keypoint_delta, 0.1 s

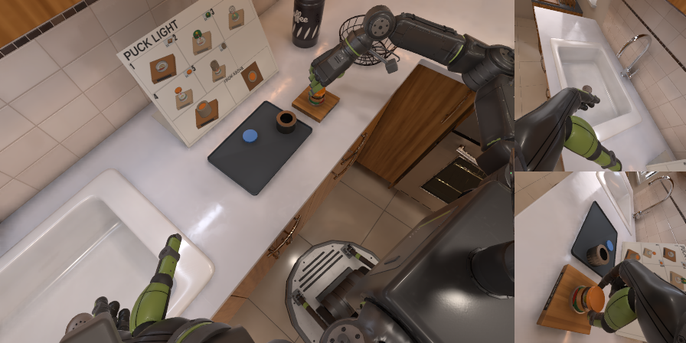R 151 613 576, -22 94 27, -79 -1 -61, 26, tips 14 18 124, 15 73 125, 7 44 67, -10 42 59, -21 41 53. L -160 333 28, -35 56 75, 75 -32 59, 96, tips 15 12 123, 21 -106 124, 4 -106 125, -13 -107 122, -28 -104 102. Base. Camera 684, -5 90 44, 100 5 0

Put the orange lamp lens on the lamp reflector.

R500502498488499491513500510t500506499i501494499m500500499r500500500l501499500 L500500500 B500500500
